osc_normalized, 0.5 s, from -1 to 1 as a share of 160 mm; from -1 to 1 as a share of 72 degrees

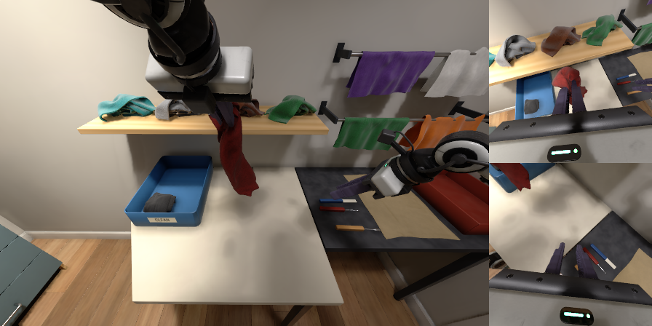R 496 -290 201, 41 33 -85, 62 -79 -1, 30. L 495 39 434, 69 -11 -72, -15 -99 1, 7. Base. Head 0 38. Camera 157 0 576, 79 0 -61, 0 -100 0

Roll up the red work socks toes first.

[0.000, 0.000, 0.000, 0.000, 0.000, 0.000, 0.53, -0.034, 0.130, 0.536, -0.007, -0.043, -0.030, 0.93, 0.000, 0.000, 0.000, 0.000, 0.000]
